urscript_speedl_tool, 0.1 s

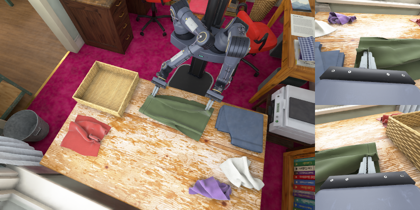R -69 1010 542, -46 44 -77, -86 0 52, 3. L 302 984 410, -46 44 -77, -86 0 52, 2. Base. Camera 1837, -4 91 41, 100 4 0

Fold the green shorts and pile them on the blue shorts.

speedl(in_tool([0.065, 0.002, 0.005, 0.00, 0.24, 0.00]), a=5) # right
rq_move(255) # right
speedl(in_tool([0.122, 0.000, 0.011, 0.02, 0.20, 0.03]), a=5) # left
rq_move(255) # left
set_base([0.000, 0.000, 0.00])
